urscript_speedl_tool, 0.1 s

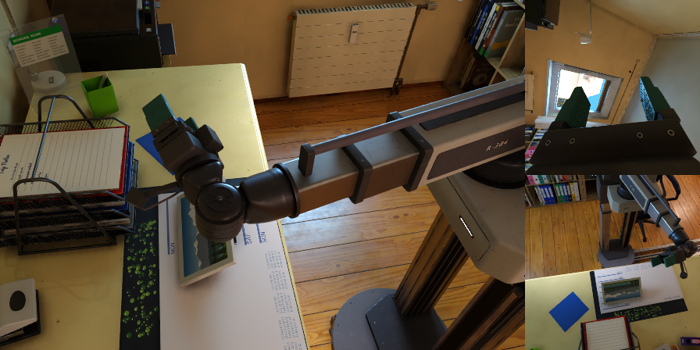R -127 458 536, -46 -16 87, -41 -83 -37, 74. Camera 959, 3 74 68, 100 -3 0

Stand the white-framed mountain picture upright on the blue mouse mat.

speedl(in_tool([0.025, -0.063, -0.217, 0.71, -0.38, 0.21]), a=5)
rq_move(54)
